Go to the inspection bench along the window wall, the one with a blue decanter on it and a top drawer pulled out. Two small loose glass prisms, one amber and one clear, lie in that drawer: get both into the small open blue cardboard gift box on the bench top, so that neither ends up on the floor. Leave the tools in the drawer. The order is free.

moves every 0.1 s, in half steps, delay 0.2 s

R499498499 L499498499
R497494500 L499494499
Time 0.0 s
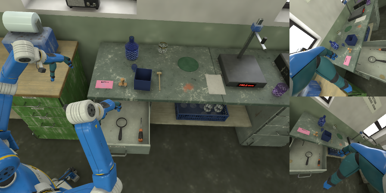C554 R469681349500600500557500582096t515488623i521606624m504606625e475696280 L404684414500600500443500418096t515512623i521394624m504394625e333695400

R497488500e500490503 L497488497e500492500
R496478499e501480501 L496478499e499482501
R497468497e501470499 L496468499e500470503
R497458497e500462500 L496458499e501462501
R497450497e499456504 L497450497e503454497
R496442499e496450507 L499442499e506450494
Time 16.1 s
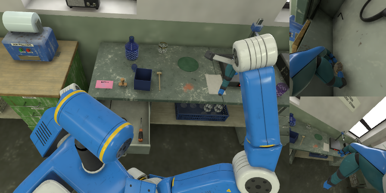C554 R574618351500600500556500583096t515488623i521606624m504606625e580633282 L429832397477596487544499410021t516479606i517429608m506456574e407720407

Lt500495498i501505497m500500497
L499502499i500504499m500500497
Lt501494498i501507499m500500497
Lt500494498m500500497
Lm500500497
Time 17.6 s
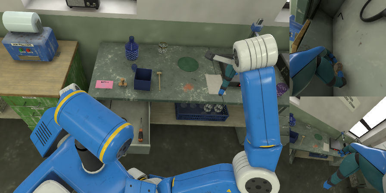C554 R574618351500600500556500583096t515488623i521606624m504606625e580633282 L429831397477597487544498410021t517478607i517430608m506455564e407720407

L557464510497504503500
L564452520497508503500
L564434534500516500500e527454524
L556420543501522496500e515438525
L550410551501524493500e500422525
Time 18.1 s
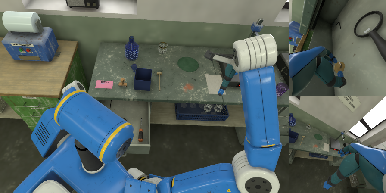C554 R574618351500600500556500583096t515488623i521606624m504606625e580633282 L442821401475596487539497408020t517478607i517430608m506455564e413714411

L548410554501526493500
L550410554501526493500
L552410556501526493500
L552412556501526493500e490430507
L552414556501526493500e492426506
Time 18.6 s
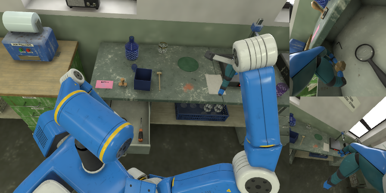C554 R574618351500600500556500583096t515488623i521606624m504606625e580633282 L453801413478597492519497402020t517478607i517430608m506455564e412699415

L553412557500526492500
L552412559500524492500
L553414560501524493500
L555416558503524491500
L556418560501526490500e497450494
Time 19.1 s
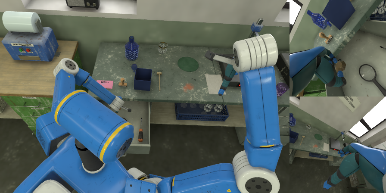C554 R574618351500600500556500583096t515488623i521606624m504606625e580633281 L467780429484599497497496400020t517478607i517430608m506455564e408682416

L555418561500526492500
L555418564500526492500
L556422563500524492500
L559426568498524490500
L559432571498526490500
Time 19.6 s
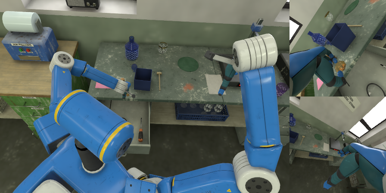C554 R574618351500600500556500583096t515488623i521606624m504606625e580633281 L481760445490600500475498403020t517478607i517430608m506455564e407670414

L562442580498526490500e533486504
L564454584497526492500
L564472587494526492500
L565490588494526492500
L558510578496522493500
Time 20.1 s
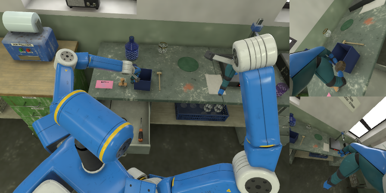C554 R574618351500600500556500583096t515488623i521606624m504606625e580633281 L499746467498600498452497412020t517478607i517430608m506455564e415667415

L548520563497518494500
L533524546499514496500
L523520531497510497500
L513510515499506499500
hold
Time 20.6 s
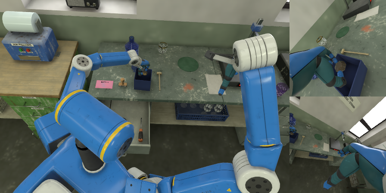C554 R574618351500600500556500583096t515488623i521606624m504606625e580633281 L511750482502600494439496421020t517478607i517430608m506455564e430679417

hold
hold
L497498497
hold
hold
hold
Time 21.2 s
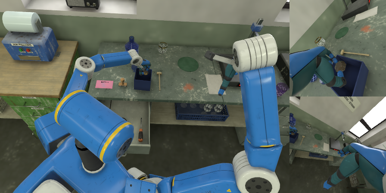C554 R574618351500600500556500583096t515488623i521606624m504606625e580633281 L511751483502600494438496421020t517478607i517430608m506455564e431680417

hold
L497512497
L497528500
L499550499e516530498
L499562499e521534498
L499570499e521542495
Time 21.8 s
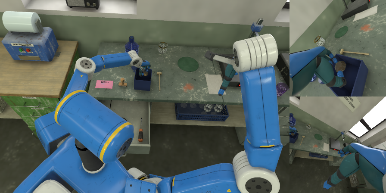C554 R574618351500600500556500583096t515488623i521606624m504606625e580633281 L511755483502600494438496422020t517478607i517430608m506455564e432683417

L499570499e523544494
L499570496
L499568496
L500558497
L497546497
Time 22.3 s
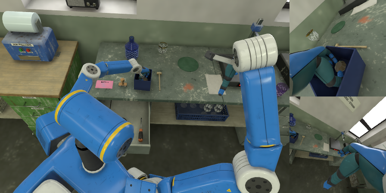C554 R574618351500600500556500583096t515488623i521606624m504606625e580633281 L511773483502600494438496422020t517478607i517430608m506455564e437694416

L499528499
L499514499
hold
L499498496
hold
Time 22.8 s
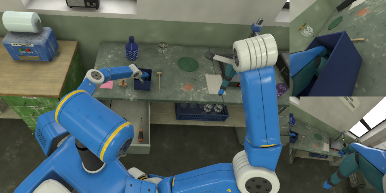C554 R574618351500600500556500583096t515488623i521606624m504606625e580633281 L511782483502600494438496421020t517478607i517430608m506455564e440699415

hold
hold
hold
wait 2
L499496496
hold
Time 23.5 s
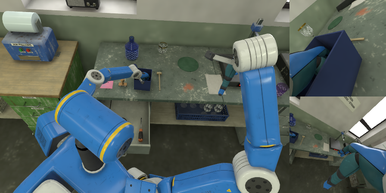C554 R574618351500600500556500583096t515488623i521606624m504606625e580633281 L511783483502600494438496421020t517478607i517430608m506455564e440700415

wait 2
Lt500498499i500503499
Lt501500500i500501500
Lt500502500i500498500
Lt498505501i500496500
Lt499505500i500495500
